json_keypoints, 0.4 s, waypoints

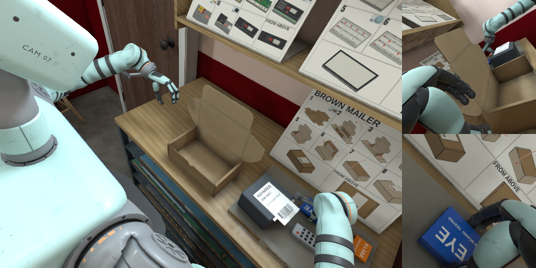R 549 -390 885, 0 0 -100, 100 -9 0, 54, tips 13 7 105, 18 73 105, 3 74 105. L 443 212 1018, -7 -47 -88, -41 82 -41, 40, tips 13 -13 104, 18 -65 105, 4 -66 106. Base. Camera 43 -311 1536, 52 45 -72, 71 -70 7
{"right": {"points": [549.7, -390.2, 1004.6, 512.6, -386.8, 884.7, 586.4, -393.4, 884.6], "thumb": [13.1, 7.0, 104.6], "index": [17.7, 73.4, 105.4], "middle": [3.0, 73.9, 105.1]}, "left": {"points": [452.3, 269.3, 1122.8, 431.2, 236.8, 1005.4, 455.5, 187.9, 1029.8], "thumb": [12.7, -13.0, 104.2], "index": [17.9, -65.2, 105.3], "middle": [3.7, -65.7, 105.5]}, "base": [0.0, 0.0, 0.000]}

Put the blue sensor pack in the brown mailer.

{"right": {"points": [548.1, -390.5, 1067.1, 518.4, -387.9, 947.1, 577.2, -393.1, 947.0], "thumb": [13.8, 26.5, 102.6], "index": [17.5, 59.7, 104.3], "middle": [3.1, 66.2, 104.0]}, "left": {"points": [452.3, 269.3, 1122.7, 431.2, 236.9, 1005.2, 455.7, 187.7, 1029.8], "thumb": [12.7, -12.4, 105.0]}}
